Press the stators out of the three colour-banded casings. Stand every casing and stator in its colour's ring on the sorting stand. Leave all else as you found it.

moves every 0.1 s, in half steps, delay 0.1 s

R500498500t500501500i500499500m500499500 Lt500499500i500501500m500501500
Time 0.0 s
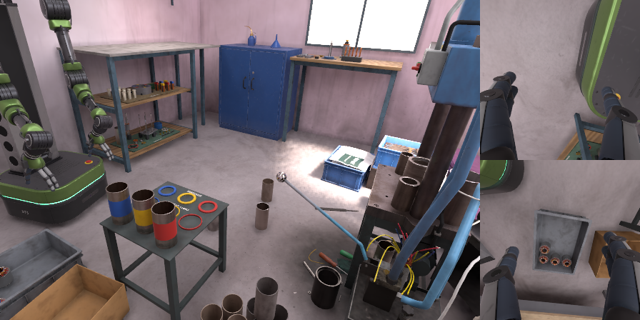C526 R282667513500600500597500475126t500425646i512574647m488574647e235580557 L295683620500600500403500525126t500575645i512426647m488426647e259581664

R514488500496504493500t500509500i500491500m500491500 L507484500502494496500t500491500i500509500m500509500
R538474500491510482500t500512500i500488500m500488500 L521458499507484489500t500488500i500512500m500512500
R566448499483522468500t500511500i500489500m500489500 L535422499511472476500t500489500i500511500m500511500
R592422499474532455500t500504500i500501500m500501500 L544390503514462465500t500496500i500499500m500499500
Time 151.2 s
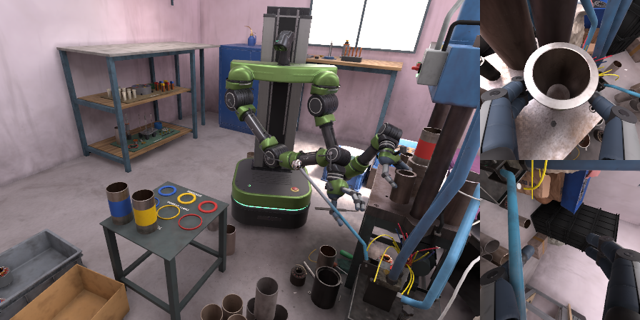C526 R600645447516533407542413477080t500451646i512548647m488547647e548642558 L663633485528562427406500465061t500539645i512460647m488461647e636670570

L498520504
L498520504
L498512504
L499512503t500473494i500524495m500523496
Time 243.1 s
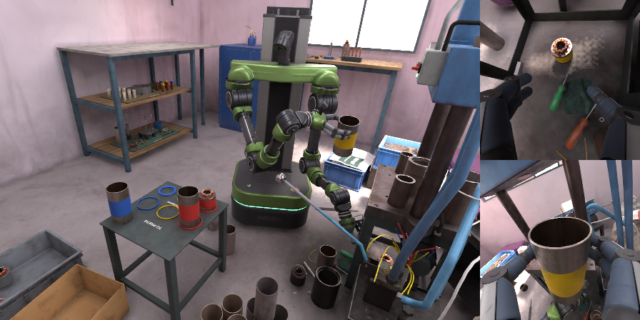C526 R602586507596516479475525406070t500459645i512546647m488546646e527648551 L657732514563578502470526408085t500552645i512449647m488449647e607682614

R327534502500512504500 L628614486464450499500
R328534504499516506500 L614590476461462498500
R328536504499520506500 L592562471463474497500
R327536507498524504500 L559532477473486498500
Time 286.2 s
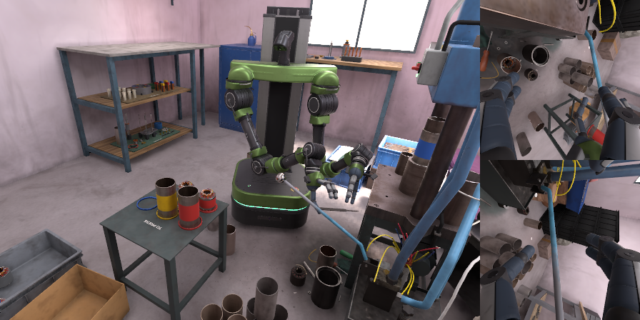C526 R588653475521532408534409476079t500451646i512548647m488548647e534665577 L620658495472577442461436434122t500570646i512431647m488431647e612682600

R493568410 L476656541513476442500
R486562447 L497646568513480433500
R478564483500500500500 L517634588512484429500
R468570508 L536616607510488425500
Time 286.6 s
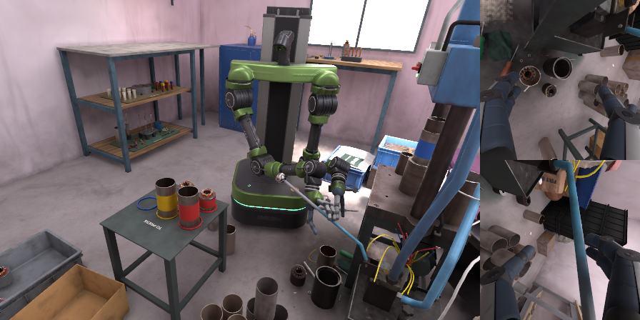C526 R583667458516532407541412477079t500451646i512548647m488548647e533663572 L614687499506585448455456423122t500570646i512431647m488431647e607682620

R466574517 L552598621509490424500
R468574517 L564576630508492426500
R474568514m500496501 L571558632509494431500
R480554510m500494501 L565538620508496441500
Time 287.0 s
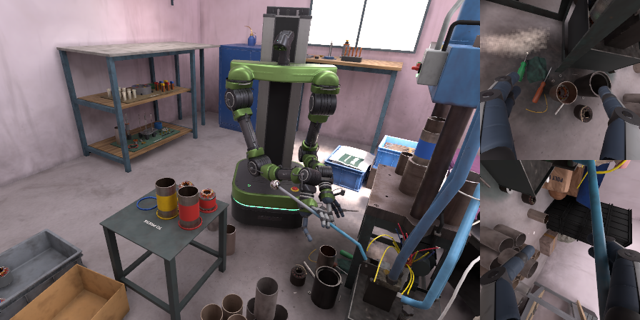C526 R579677460516532406541412477083t500451646i512550646m488552646e529667576 L623704517543577454447480418122t500570646i512431647m488431647e609676643

Ri500495501m500493502 L553524596507498455500
Ri500492501m500492502 L534512561
Ri500490501m500491502 L517506532503500486500
Ri500489501m500489501
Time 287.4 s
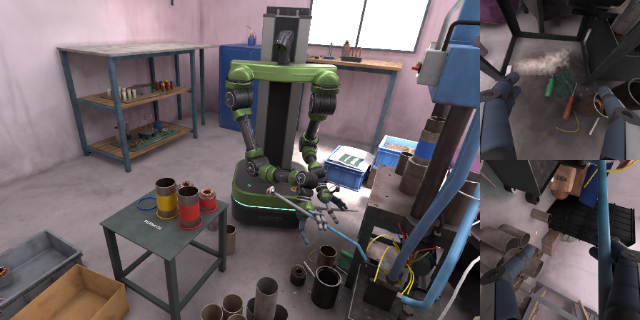C526 R577681461515532406541412477086t500451646i512555646m488553646e528668577 L632709534563564457445498417122t500570646i512431647m488431647e611668658

Ri500487501m500488501
Ri500487501m500488501
Ri500486502m500489502
Ri500485502m500490502
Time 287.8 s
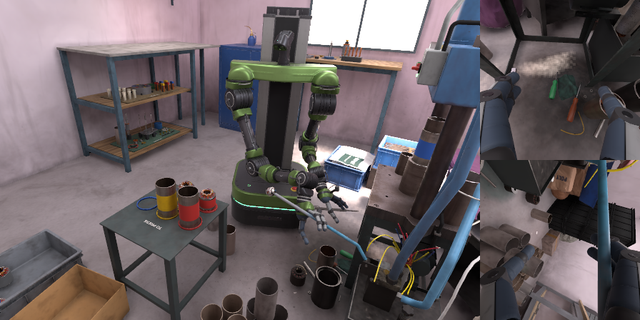C526 R577681461515532406541412476083t500451646i512553646m488550646e528668577 L633709535565563457445500417122t500570646i512431647m488431647e611667659

Ri500485501
Ri500484501m500491502 L502500496
L502502496
Ri500484501m500492501
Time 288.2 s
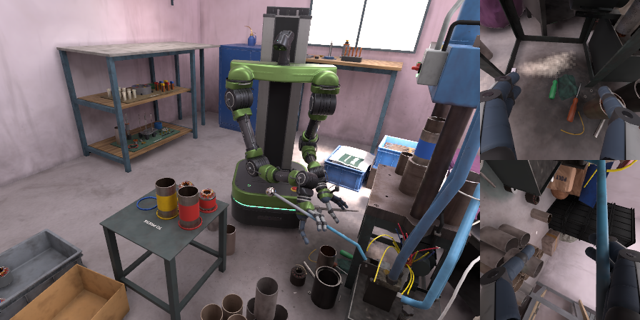C526 R577681461515532406540412477081t500451646i512551646m488547647e528668577 L633709535565563457445500417122t500570646i512431647m488431647e611667659

hold
Ri500484501m500493501 L499500498
Rm500494501
Ri500484501
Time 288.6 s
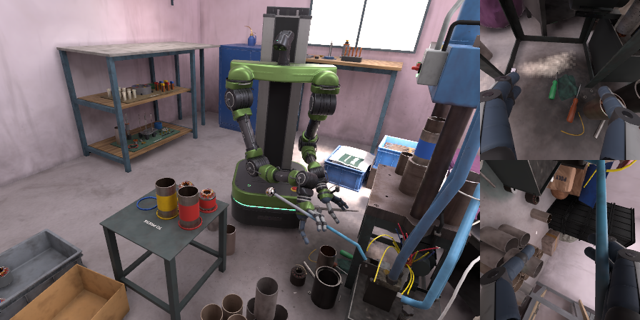C526 R577681461515532406540412477080t500451646i512550646m488546647e528668577 L634710535565563457445500417122t500570646i512431647m488431647e611667659

Ri500483501m500495501
hold
hold
hold
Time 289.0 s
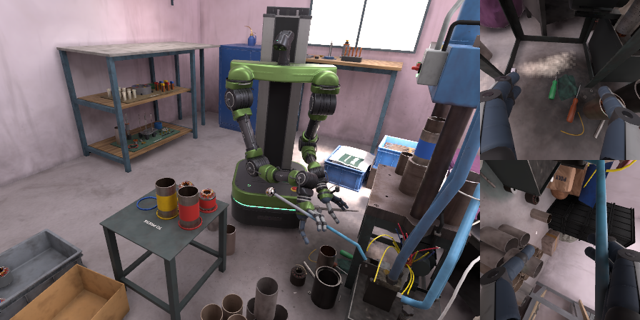C526 R577681461515532406540411477080t500451646i512550646m488547647e528668577 L634710535565563457445500417122t500570646i512431647m488431647e611667659

Ri500483500m500496500
Ri500482500
hold
hold
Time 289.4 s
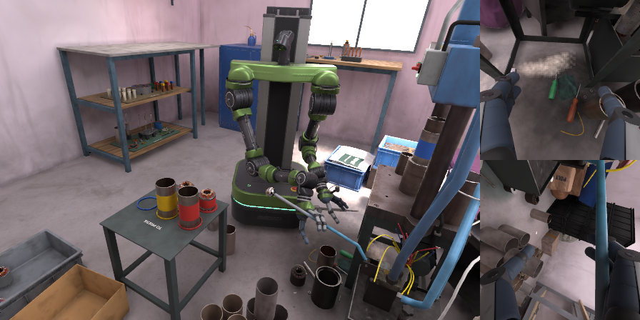C526 R577681461515532406540411477080t500451646i512549646m488547647e528668577 L634710535565563457445500417122t500570646i512431647m488431647e611668659

hold
Ri500482501m500497501
hold
Rm500498501
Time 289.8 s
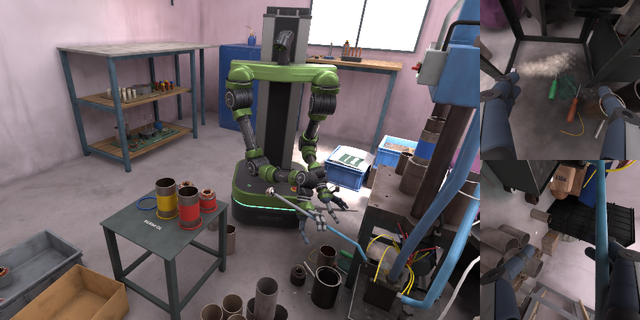C526 R577681461516531406540411477079t500451646i512549646m488546647e527668577 L634710535565563457445500417122t500570646i512431647m488431647e611668659

Rm500497500
Rm500497500
Ri500481501m500497500
hold
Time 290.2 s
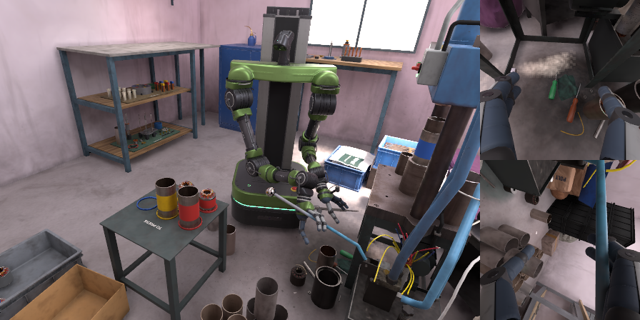C526 R577681461516531406540411477080t500451646i512549646m488547647e527668577 L634710535565563457445500417122t500570646i512431647m488431647e611667659

hold
Ri500480501
hold
Ri500479501
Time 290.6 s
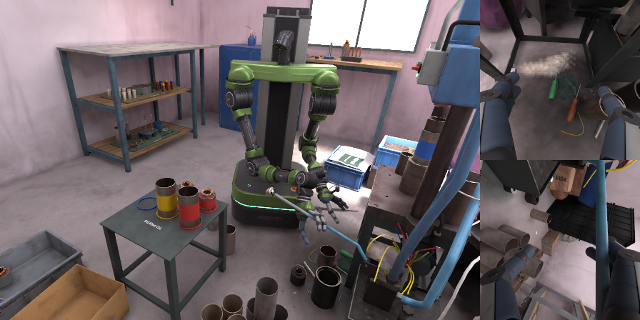C526 R577681461516531406540411477080t500451646i512550646m488548646e527668577 L634710535565563457445500417122t500570646i512431647m488431647e611667659

Ri500479500
hold
Ri500478500m500498501
hold
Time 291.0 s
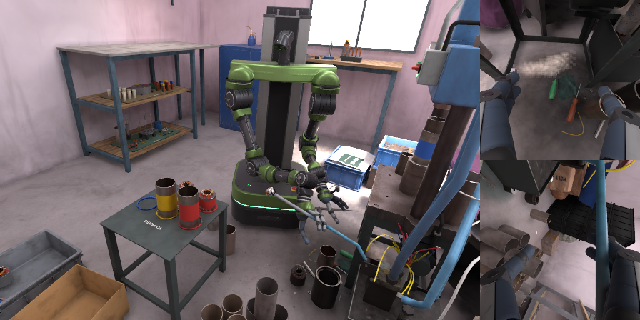C526 R577681461516531406540411477080t500451646i512549646m488548646e527668577 L634710535565563457445500417122t500570646i512431647m488431647e611667659

hold
hold
Ri500478500
Rm500496500
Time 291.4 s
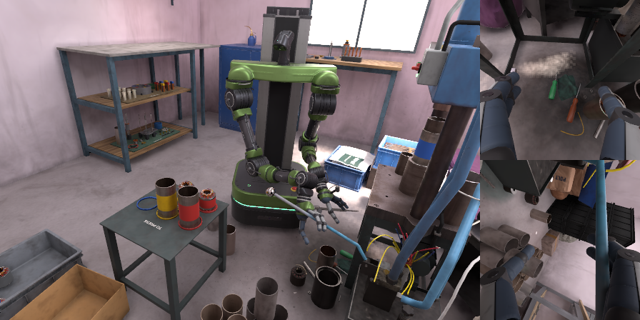C526 R577681461516531406540411477081t500451646i512549646m488549647e527668577 L634710535565563457445500417122t500570646i512431647m488431647e611667659

hold
Ri500478500
hold
hold
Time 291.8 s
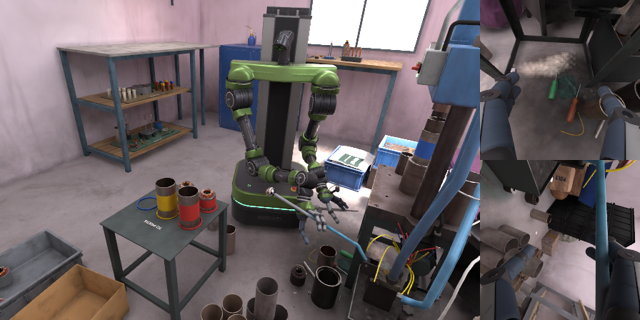C526 R577681461516531406540411477080t500451646i512549646m488548646e527668577 L634710535565563457445500417122t500570646i512431647m488431647e611667659

hold
Ri500477500
hold
hold
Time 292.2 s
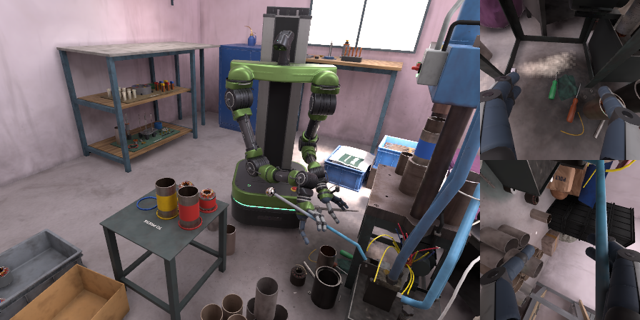C526 R577681461516531406540411477080t500451646i512549646m488548646e527668577 L634710535565563457445500417122t500570646i512431647m488431647e611667659

hold
hold
Rm500498501
hold
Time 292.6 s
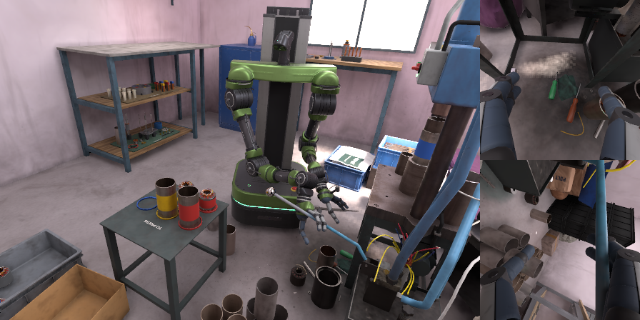C526 R577681461516531406540411477080t500451646i512549646m488548646e527668577 L634710535565563457445500417122t500570646i512431647m488431647e611667659

hold
hold
hold
hold
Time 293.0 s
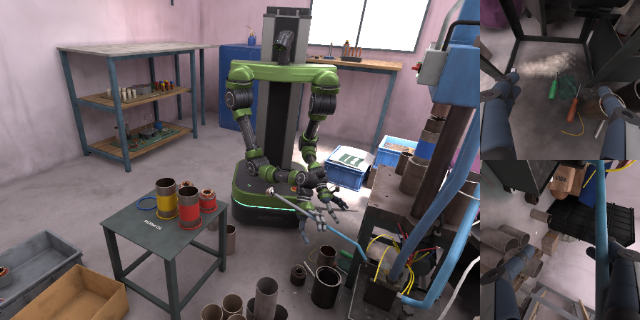C526 R577681461516531406540411477080t500451646i512549646m488549647e527668577 L634710535565563457445500417122t500570646i512431647m488431647e611667659

hold
Ri500476500m500496500
hold
hold
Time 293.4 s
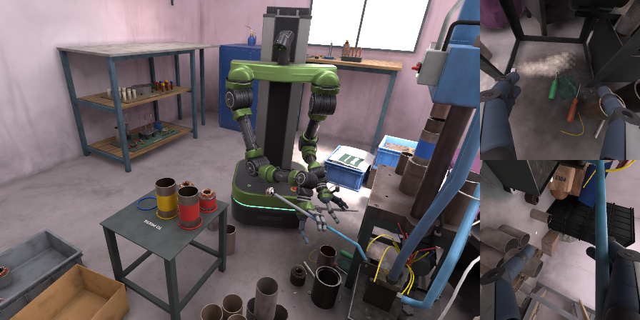C526 R577681461516531406540411477080t500451646i512549646m488548647e527668577 L634710535565563457445500417122t500570646i512431647m488431647e611667659

hold
hold
hold
Rm500498501
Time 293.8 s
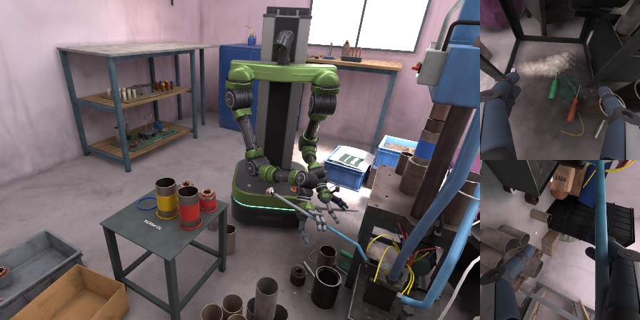C526 R577680461516531406540411477079t500451646i512548646m488547646e527668577 L634710535565563457445500417122t500570646i512431647m488431647e611667659

hold
hold
hold
hold
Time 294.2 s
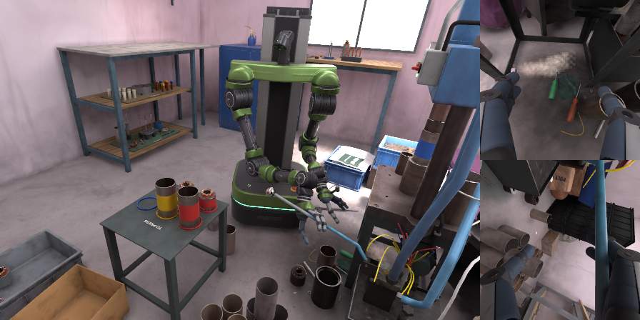C526 R577680461516531406540411477080t500451646i512548646m488548647e527668577 L634710535565563457445500417122t500570646i512431647m488431647e611667659

hold
hold
hold
hold
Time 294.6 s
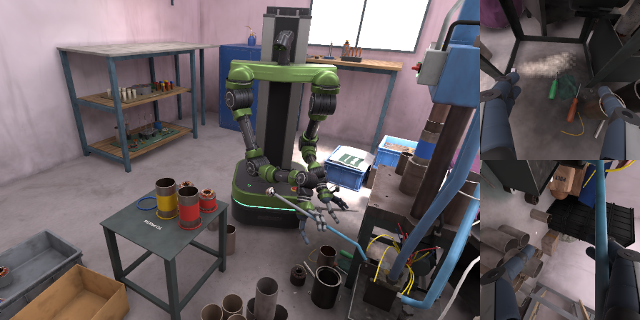C526 R577680461516531406540411477080t500451646i512548646m488548647e527668577 L634710535565563457445500417122t500570646i512431647m488431647e611667659

hold
Rm500497500
hold
hold
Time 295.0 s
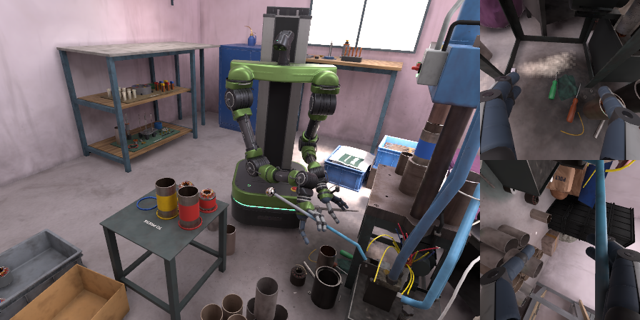C526 R577680461516531406540411477080t500451646i512548646m488548647e527668577 L634710535565563457445500417122t500570646i512431647m488431647e611667659

Rm500498500
hold
hold
hold
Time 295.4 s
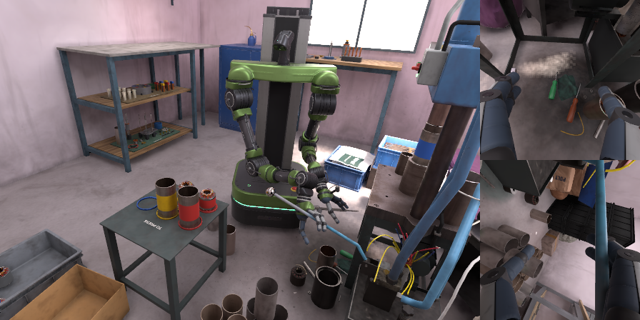C526 R577680461516531406540411477079t500451646i512548646m488547646e527668577 L634710535565563457445500417122t500570646i512431647m488431647e611667659

hold
hold
Rm500499501
hold
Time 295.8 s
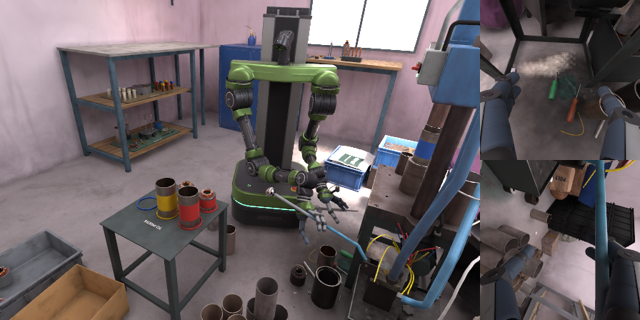C526 R577680461516531406540411477079t500451646i512548646m488547646e527668577 L634710535565563457445500417122t500570646i512431647m488431647e611667659

hold
hold
hold
Rm500497500
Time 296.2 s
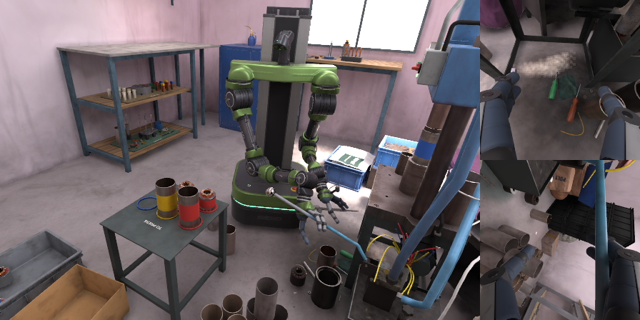C526 R577680461516531406540411477080t500451646i512548646m488549647e527668577 L634710535565563457445500417122t500570646i512431647m488431647e611667659

hold
hold
hold
hold
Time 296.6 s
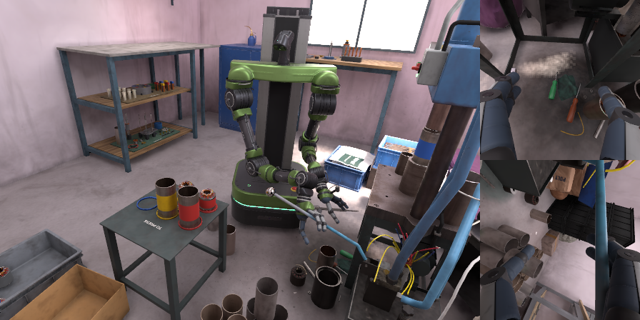C526 R577680461516531406540411477080t500451646i512548646m488548647e527668577 L634710535565563457445500417122t500570646i512431647m488431647e611667659

hold
hold
hold
hold
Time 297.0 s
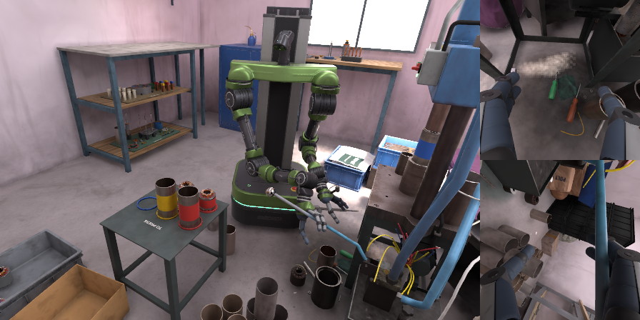C526 R577680461516531406540411477080t500451646i512548646m488548647e527668577 L634710535565563457445500417122t500570646i512431647m488431647e611667659

Ri500477501
hold
hold
Ri500476500
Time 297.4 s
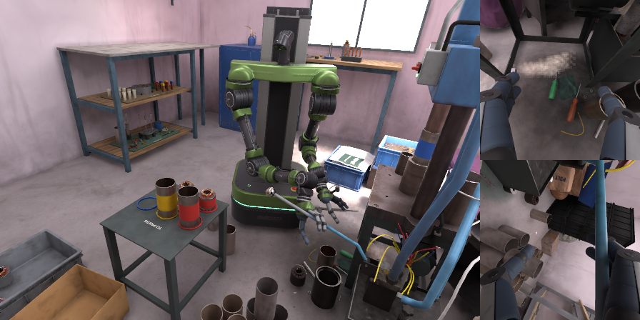C526 R577680461516531406540411477080t500451646i512549647m488548647e527668577 L634710535565563457445500417122t500570646i512431647m488431647e611667659

hold
hold
hold
hold
